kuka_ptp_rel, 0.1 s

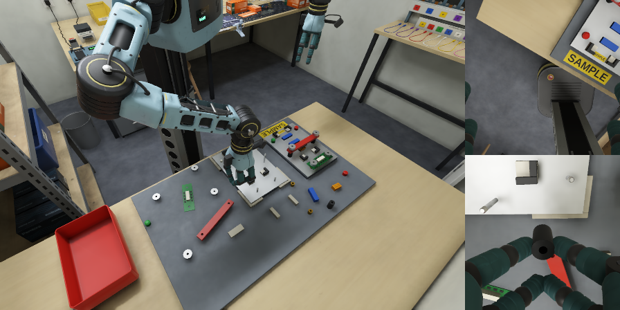R joints 61 71 -93 110 67 -70 74, 379 -337 120, -4 -8 -100, 87 -50 1, 11, tips 18 -13 130, 19 14 130, -19 6 130, -19 -4 130. L joints 96 52 -97 113 -87 87 -29, 435 182 316, 0 0 -100, 0 -100 0, 112, tips 19 66 131, 19 -66 131, -19 -66 131, -19 66 131. Torso joints 865. Base. Camera 550 -733 716, -29 60 -75, 91 42 -1

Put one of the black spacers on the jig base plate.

R: PTP_REL {A1 -0.94, A2 -0.48, A3 -0.37, A4 0.63, A5 -1.31, A6 0.36, A7 1.52}
R: GRIP(0.0)
L: PTP_REL {A1 -0.01, A2 -0.04, A3 0.00, A4 -0.05, A5 0.00, A6 0.00, A7 -0.01}
